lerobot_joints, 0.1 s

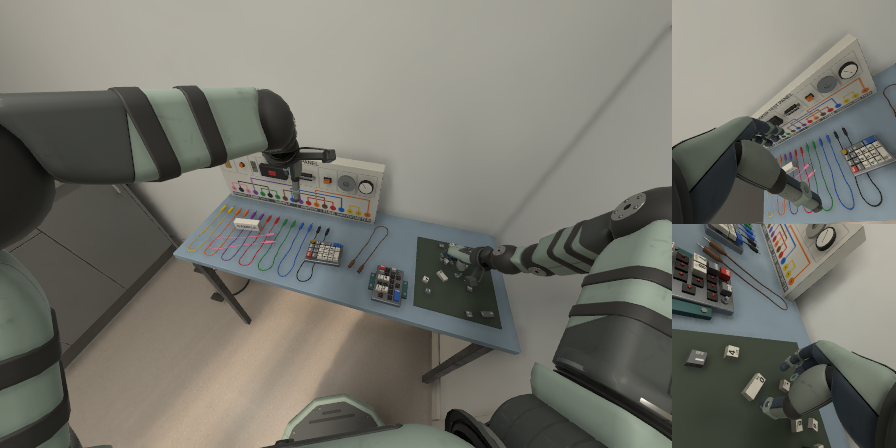R joints 129 42 -21 100 -26 2 -58, 472 -422 59, 1 0 -100, 97 25 1, 28, tips 12 12 105, 13 68 105, 5 36 62, -8 34 55. L joints 147 -1 43 85 44 -24 -3, 571 26 360, 0 0 -100, -100 0 0, 81, tips 13 10 103, 18 -89 104, 3 -89 105, -11 -90 102. Torso joints 772. Base. Camera 134 -12 685, 67 -9 -73, -13 -99 0
{"right_j1.pos": 128.6, "right_j2.pos": 41.9, "right_j3.pos": -20.8, "right_j4.pos": 100.0, "right_j5.pos": -25.9, "right_j6.pos": 1.7, "right_j7.pos": -57.7, "right_grip.pos": 34, "right_thumb_x.pos": 12.1, "right_thumb_y.pos": 11.5, "right_thumb_z.pos": 104.5, "right_index_x.pos": 12.7, "right_index_y.pos": 67.5, "right_index_z.pos": 105.1, "right_middle_x.pos": 5.3, "right_middle_y.pos": 36.3, "right_middle_z.pos": 62.3, "right_ring_x.pos": -8.4, "right_ring_y.pos": 33.8, "right_ring_z.pos": 55.3, "left_j1.pos": 147.2, "left_j2.pos": -1.0, "left_j3.pos": 42.9, "left_j4.pos": 84.6, "left_j5.pos": 44.1, "left_j6.pos": -24.0, "left_j7.pos": -2.9, "left_grip.pos": 100, "left_thumb_x.pos": 12.6, "left_thumb_y.pos": 10.3, "left_thumb_z.pos": 103.3, "left_index_x.pos": 17.8, "left_index_y.pos": -89.0, "left_index_z.pos": 104.3, "left_middle_x.pos": 3.4, "left_middle_y.pos": -89.5, "left_middle_z.pos": 105.3, "left_ring_x.pos": -10.6, "left_ring_y.pos": -90.1, "left_ring_z.pos": 102.1, "t1.pos": 771.8, "forward.pos": 0.0, "left.pos": 0.0, "turn_left.pos": 0.0}

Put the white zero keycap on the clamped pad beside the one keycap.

{"right_j1.pos": 127.3, "right_j2.pos": 42.1, "right_j3.pos": -20.1, "right_j4.pos": 99.5, "right_j5.pos": -26.0, "right_j6.pos": 2.1, "right_j7.pos": -57.8, "right_grip.pos": 35, "right_thumb_x.pos": 12.1, "right_thumb_y.pos": 11.4, "right_thumb_z.pos": 104.5, "right_index_x.pos": 12.7, "right_index_y.pos": 67.3, "right_index_z.pos": 105.1, "right_middle_x.pos": 5.2, "right_middle_y.pos": 36.7, "right_middle_z.pos": 61.9, "right_ring_x.pos": -8.4, "right_ring_y.pos": 34.3, "right_ring_z.pos": 55.4, "left_j1.pos": 147.1, "left_j2.pos": -1.0, "left_j3.pos": 42.9, "left_j4.pos": 84.6, "left_j5.pos": 44.1, "left_j6.pos": -24.0, "left_j7.pos": -2.9, "left_grip.pos": 100, "left_thumb_x.pos": 12.6, "left_thumb_y.pos": 10.3, "left_thumb_z.pos": 103.3, "left_index_x.pos": 17.8, "left_index_y.pos": -89.0, "left_index_z.pos": 104.3, "left_middle_x.pos": 3.4, "left_middle_y.pos": -89.5, "left_middle_z.pos": 105.3, "left_ring_x.pos": -10.6, "left_ring_y.pos": -90.1, "left_ring_z.pos": 102.1, "t1.pos": 771.8, "forward.pos": 0.0, "left.pos": 0.0, "turn_left.pos": 0.0}
